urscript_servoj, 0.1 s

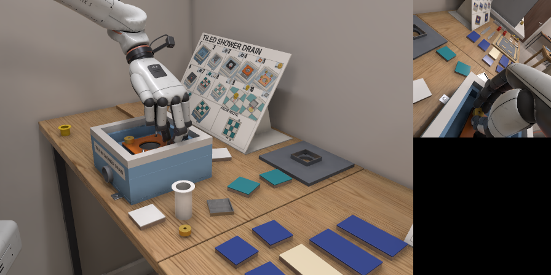R joints 36 18 101 -64 91 94, 390 -410 100, 0 -2 -100, -80 -60 1, 14, tips 22 49 176, 33 85 178, 9 85 178, -14 61 79, -31 59 72. Torso joints 458. Base. Camera -486 -464 492, 91 -4 -41, -3 -100 1
servoj([0.6302, 0.3080, 1.7647, -1.1202, 1.5917, 1.6395])
rq_move(228)
set_thumb([0.022, 0.049, 0.176])
set_index([0.033, 0.085, 0.178])
set_middle([0.009, 0.085, 0.178])
set_ring([-0.014, 0.061, 0.079])
set_little([-0.031, 0.059, 0.072])
set_torso([0.458])
set_base([0.000, 0.000, 0.0000])

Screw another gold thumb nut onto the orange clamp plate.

servoj([0.6811, 0.4739, 1.5233, -1.1048, 1.9602, 1.7512])
rq_move(255)
set_thumb([0.022, 0.060, 0.174])
set_index([0.032, 0.079, 0.177])
set_middle([0.009, 0.080, 0.176])
set_little([-0.030, 0.059, 0.073])
set_base([0.000, 0.000, -0.0003])
